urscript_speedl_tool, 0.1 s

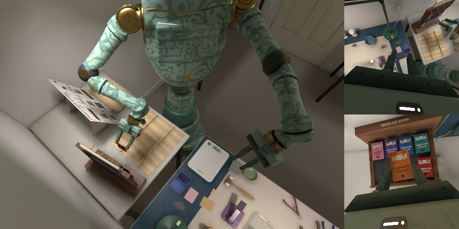R -252 948 377, -45 58 -68, 86 8 -50, 55. L 232 673 204, -55 81 -20, -35 0 94, 30. Base. Camera 1156, 0 87 50, 100 0 0

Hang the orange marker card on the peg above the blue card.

speedl(in_tool([-0.057, 0.044, 0.113, -0.11, 0.06, 0.11]), a=5) # right
rq_move(133) # right
speedl(in_tool([0.000, 0.000, 0.000, 0.00, 0.00, 0.00]), a=5) # left
rq_move(186) # left
set_base([0.000, 0.000, 0.00])
